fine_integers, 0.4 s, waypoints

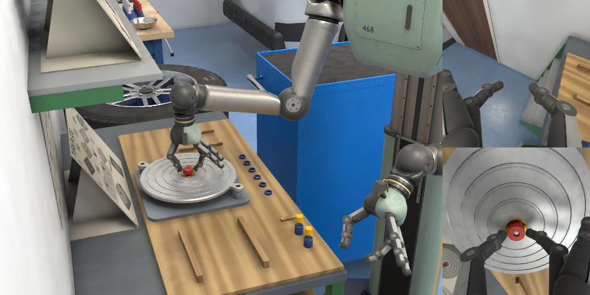R 473 -433 90, 0 0 -100, -78 63 0, 32, tips 0 -26 145, 23 103 129, 0 24 147, -23 102 129. L 527 244 177, 80 2 -59, 3 -100 0, 44, tips 0 32 145, 23 -103 129, 0 -30 146, -23 -103 129. Base. Camera 1357 813 916, -57 -69 -45, -76 65 -4
47316,-43273,8963,13517,-28359,32,3204,0,-2570,14539,2303,10279,12887,0,2403,14672,-2303,10250,12919,52704,24395,17724,-27942,-360,-14121,4390,0,3153,14460,2303,-10261,12920,0,-3007,14613,-2303,-10262,12919,0,0,0

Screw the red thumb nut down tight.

47212,-43316,8866,13931,-28161,30,1196,0,-1107,14074,2303,9679,13387,0,386,13966,-2303,9682,13387,52693,24407,17739,-27948,-369,-14131,4458,0,3158,14456,2303,-10253,12928,0,-3029,14612,-2303,-10254,12927,-2,7,-1
